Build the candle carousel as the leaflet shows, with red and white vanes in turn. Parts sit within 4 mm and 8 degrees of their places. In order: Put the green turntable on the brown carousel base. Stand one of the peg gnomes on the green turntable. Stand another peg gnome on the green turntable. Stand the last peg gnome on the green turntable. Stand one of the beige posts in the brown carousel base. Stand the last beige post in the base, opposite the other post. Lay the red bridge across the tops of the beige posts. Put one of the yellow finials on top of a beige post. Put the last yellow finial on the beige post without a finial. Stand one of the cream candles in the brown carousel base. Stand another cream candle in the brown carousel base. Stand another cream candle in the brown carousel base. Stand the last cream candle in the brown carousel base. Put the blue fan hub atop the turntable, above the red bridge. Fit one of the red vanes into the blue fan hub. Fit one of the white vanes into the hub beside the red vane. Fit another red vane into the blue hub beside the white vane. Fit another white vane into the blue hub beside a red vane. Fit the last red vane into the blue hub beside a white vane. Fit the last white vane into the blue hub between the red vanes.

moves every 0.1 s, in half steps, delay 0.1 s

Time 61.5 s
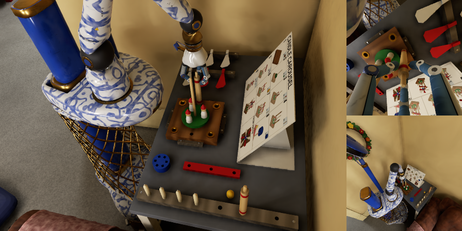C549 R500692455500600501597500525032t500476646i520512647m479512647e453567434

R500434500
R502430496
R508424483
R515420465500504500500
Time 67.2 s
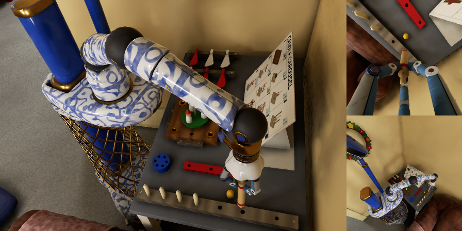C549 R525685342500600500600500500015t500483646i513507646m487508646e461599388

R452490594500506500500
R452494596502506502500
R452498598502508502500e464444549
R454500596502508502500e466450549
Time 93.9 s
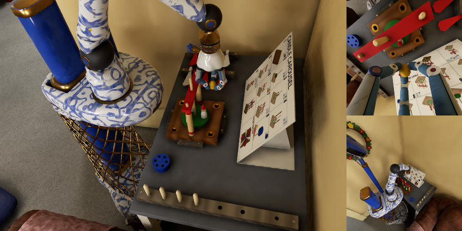C549 R512677433500600498596501526018t500486646i515510646m485509646e449566430

R450476592
R447488582
R459506557
R475518530
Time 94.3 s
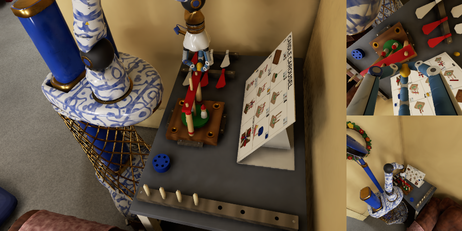C549 R502673451500600497597501525018t500486646i515510646m485509646e439562441

R491516511
R498506504502500500500
hold
hold
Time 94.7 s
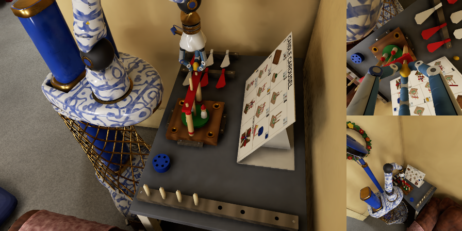C549 R500675454499600498597501525018t500486646i515510646m485509646e439561442

hold
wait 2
R500502500
R500506500
R500510500
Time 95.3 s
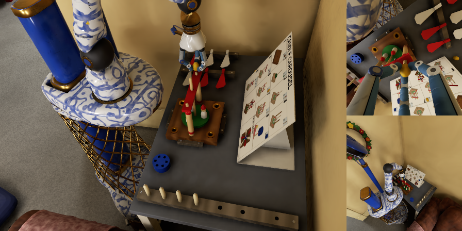C549 R500676454499600498597501525018t500486646i515510646m485509646e439561442

R500512500
R500512500
R498510500
R498510500
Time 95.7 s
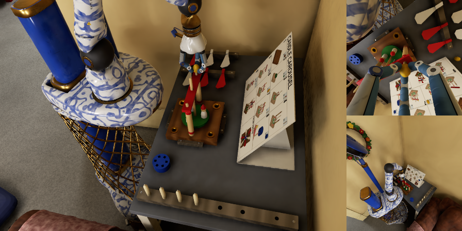C549 R500678454499600498597501525018t500486646i515510646m485509646e441562441

R500512500
R500512500
R500512500
R500510500
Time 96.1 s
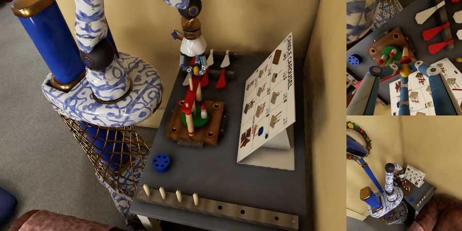C549 R500681454499600498597501525018t500486646i515510646m485509646e443563440

R500510500
R500510500
R500508500
R500500500
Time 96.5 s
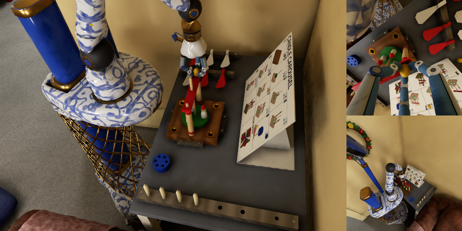C549 R500683454499600498597501525018t500486646i515509646m485509646e444563439

hold
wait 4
Rt500510495i488493494m513493493
Rt500504498i495497498m506497498
Rt500499500i501500500m499500500
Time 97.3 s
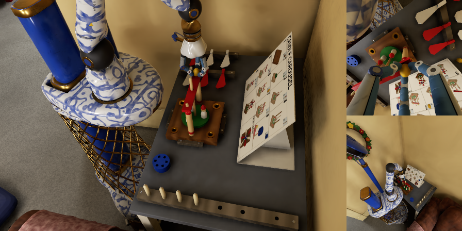C549 R500683454499600498597501525018t500485646i515509646m484509646e444563439

Rt500499500i501501500m499501500
Rt500499500i501501500m498501500
Rt500498500i502501500m498501500
Rt500495500i504502500m496502500
R500496500t500487500i511506501m490506500
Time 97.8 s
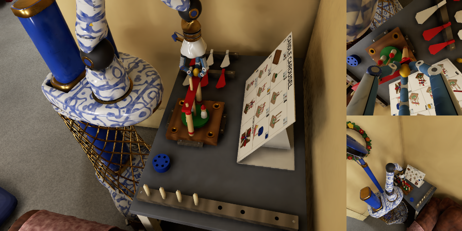C549 R500683454499600498597501525023t500482647i517510646m482510646e444563439

R500478500t500485500i517509501m485509500
R502456500t500489500i512506501m490506500
R508446499i504502500m496502500
R522446498i498499500m501499500
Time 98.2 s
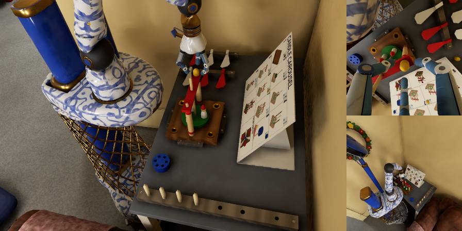C549 R500677454499600498597501525053t500468647i531518647m470518646e441562441

R546462498502500500500
R568480498
R570498498502500498500
R556506499
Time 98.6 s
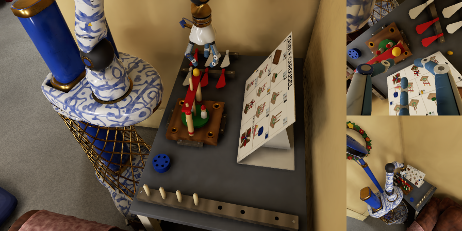C549 R511670454499600499597501526050t500467647i529517647m471517646e443563439

R530504499
hold
hold
hold
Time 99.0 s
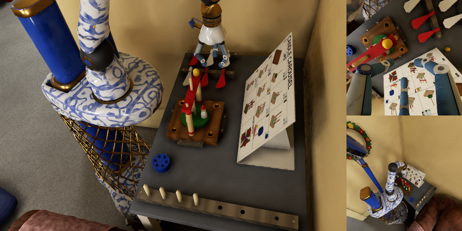C549 R517671453500600500597500525050t500467647i528516647m471517646e449565437

hold
hold
B497505500
B492513500
R500500504 B488522500
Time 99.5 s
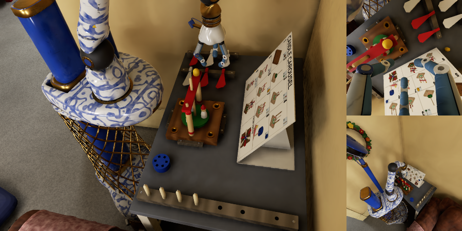C549 R516671454500600500597500525050t500467647i528516647m471517646e449565437

B486525500
B487523500
B490516500
B495508500
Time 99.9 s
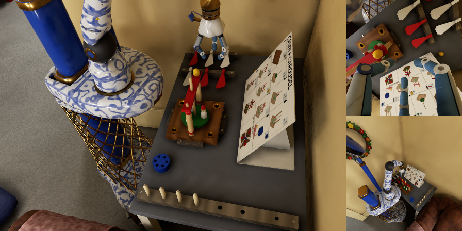C549 R517671465500600500597500525050t500467647i528516647m471517646e450565448

hold
B500500500
B499501500
B498503500
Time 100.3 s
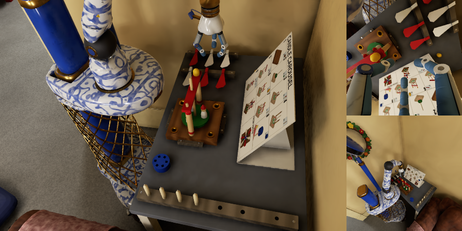C549 R517671467500600500597500525050t500467647i528516647m471517646e450565451

B498504500
B498505500
B497505500
B496506500
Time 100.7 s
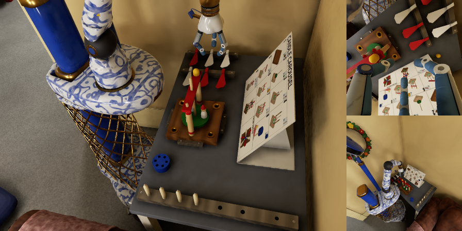C549 R517671469500600500597500525050t500467647i528516647m471517646e450565452

B496506500
B496507500
B496508500
B495509500
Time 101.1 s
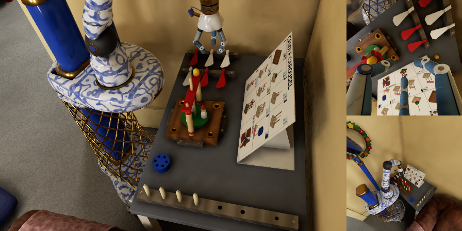C549 R517671472500600500597500525050t500467647i528516647m471517646e450565455

B495509500
B495508500
B495509500
B495509501
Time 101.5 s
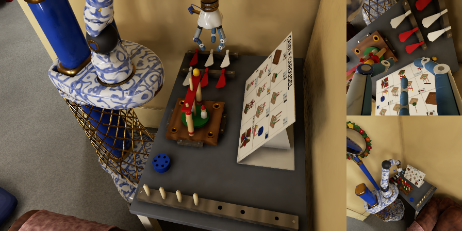C549 R517671476500600500597500525050t500467647i528516647m471517646e450565460

B494510501
B494510500
B494510499
B495509500
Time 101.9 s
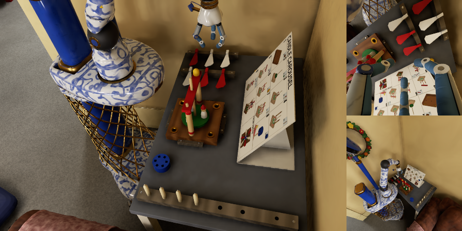C549 R517671481500600500597500526050t500467647i528516647m471517646e450565464

B495509500
B495509500
B495509500
B495509500
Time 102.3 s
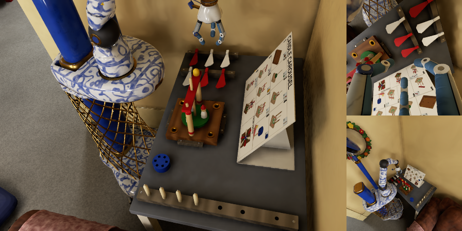C549 R517671486500600500597500525050t500467647i528516647m471517646e450565469

B495508500
B495508500
B496507500
B496506500
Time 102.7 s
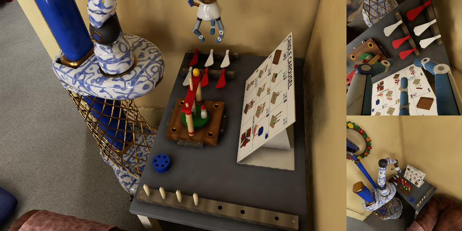C549 R518671490500600500597500526050t500467647i528516647m471517646e450565473

B497506500
B497505500
B498504500
B498503500
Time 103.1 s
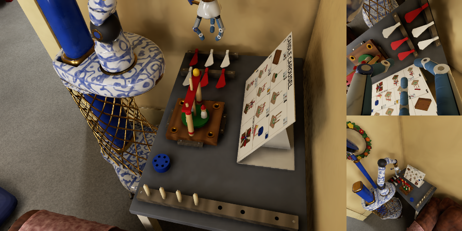C549 R518671493500600500597500526050t500467647i528516647m471517646e451565476

B498503500
hold
B499501500
hold
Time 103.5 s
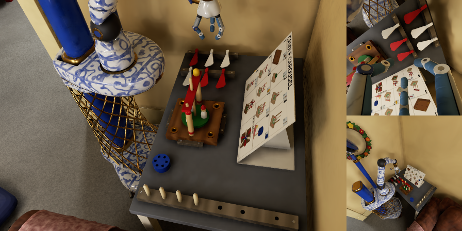C549 R518671494500600500597500526050t500467647i528516647m471517646e450565477

hold
hold
hold
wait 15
R522520500
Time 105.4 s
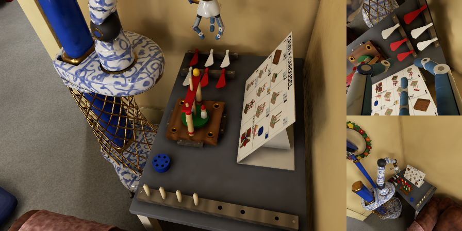C549 R518671494500600500597500526050t500467647i528516647m471517646e450565477

R546542502500498500500
R568562502500492500500
R578572503500488500500
R584576503500484498500
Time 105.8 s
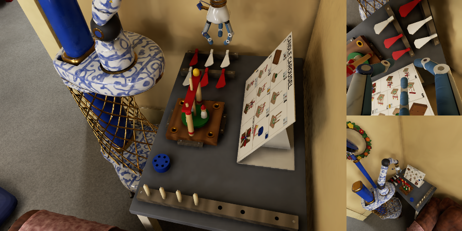C549 R528680494500600500596500529050t500467647i528516647m471516646e461570474

R586576503500484498500
R588574503500484498500
R588574503500482498500
R588574503500482498500
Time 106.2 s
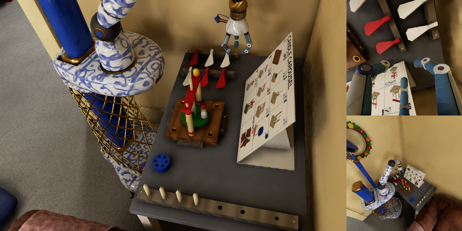C549 R546696495499600500592501540050t500467647i528516647m471516646e481586472

R586576503500484498500
R582574503500488496500
R570570502500492496500
R544558500
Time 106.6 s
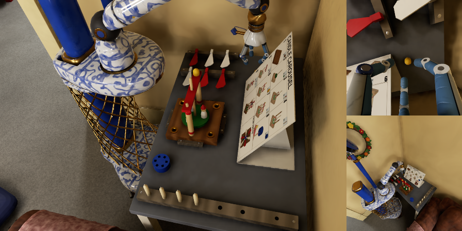C549 R563711496499600501587501549050t500467647i528516647m471516646e495605473

R520546500498498498500
R508524501
hold
hold
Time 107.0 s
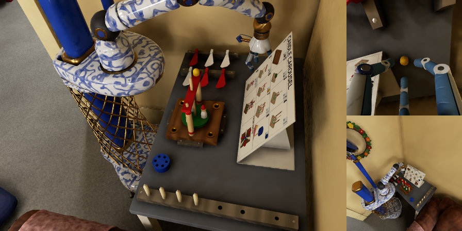C549 R568719496500600500587501550050t500467647i528516647m471516646e500616475

hold
hold
R498520500t500505500i496497500m504498500
R498542500
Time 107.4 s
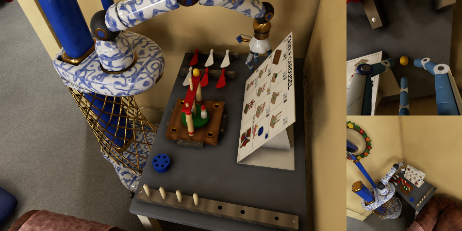C549 R568719496500600500587500550050t500467647i528516647m472516646e500616475

R498550500t500505500i496497500
R500544500t500505500i495498500m504498500
R500526500t500505500i495498500m503498500
Rt500505500i495498500m503498500
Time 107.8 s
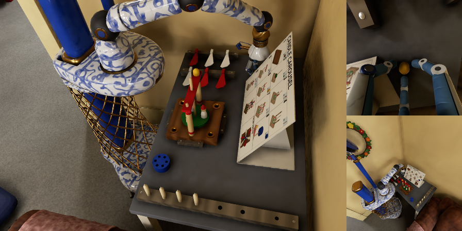C549 R567729496500600500587500550038t500474647i523513647m476514646e502621476

Rt500505500i495497500m503498500
Rt500505500i496497500m503498500
Rt500505500i496497500m503498500
Rt500505500i495497500m504498500
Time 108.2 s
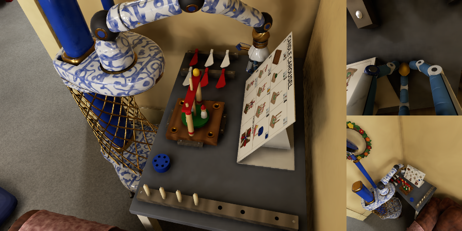C549 R567729496500600500587500550027t500480647i518510647m479512646e502622476

Rt500505500i495497500
R500498500t500505500i495497500m504498501
R500492500t500503499i496498498m503498499
R500484500t500507496i490494494m509494495
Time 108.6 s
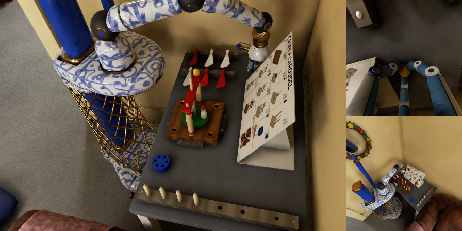C549 R567729496500600500587500550020t500484648i515509648m482511647e502622476

R500474500t500511493i484491490m515491491
R498472500t500513493i484490490m516491491
R500480500
R500492500t500512494
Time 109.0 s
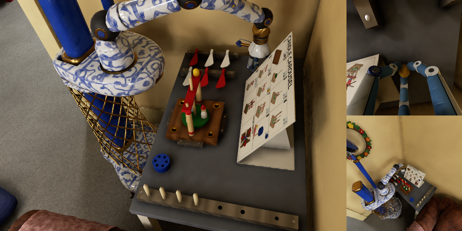C549 R567724496500600500587500550018t500485646i514508646m483510646e501619476

Ri484491491
hold
R494496499
R474484502502498500500
R450466502502496500500
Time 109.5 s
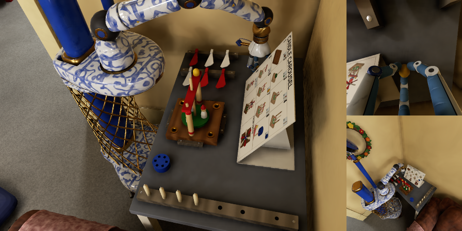C549 R567724496500600500587500550018t500485646i514508646m483510646e501618476

R427448488500490500500e458416470
R418438473500484500500e445408461
R424434449500480500500e440416453
R434434432500480502500
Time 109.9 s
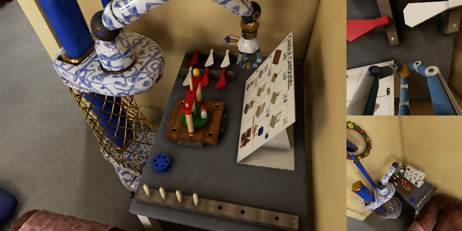C549 R554714494501600500583499556018t500485646i514508646m483510646e493602470

R443436419500480502500
R447438413500478502500
R451440410500478502500
R453442410500480502500
